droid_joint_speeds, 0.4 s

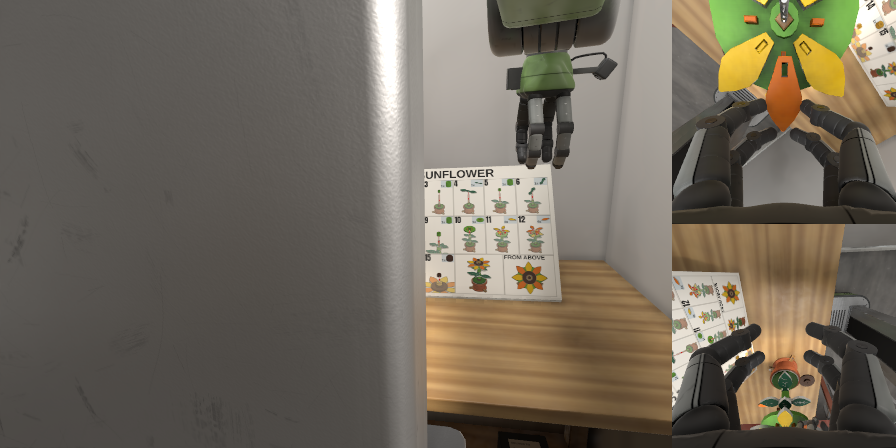R joints 13 -23 94 41 122 146 -71, 472 -289 319, 0 1 -100, -100 1 0, 49, tips 18 -33 147, 18 32 147, -18 32 146, -18 -32 147. L joints -36 -20 80 53 59 -147 -131, 409 -35 288, 1 1 -100, 70 -72 0, 35, tips 19 25 146, 18 -26 146, -18 -16 144, -18 15 144. Torso joints 821. Base. Camera -217 -128 402, 94 24 -26, 23 -97 -7

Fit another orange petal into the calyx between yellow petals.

[0.00, 0.00, 0.00, 0.00, 0.00, 0.00, 0.00, 0.61, 0.000, 0.000, 0.000, 0.000, 0.000, 0.000, 0.000, 0.000, 0.000, 0.000, 0.000, 0.000, 0.02, 0.01, -0.10, 0.05, -0.06, 0.07, -0.08, 0.84, 0.000, 0.000, 0.000, 0.000, 0.000, 0.000, 0.000, 0.000, 0.000, 0.000, 0.000, 0.000, 0.000, 0.000, 0.000, 0.000]
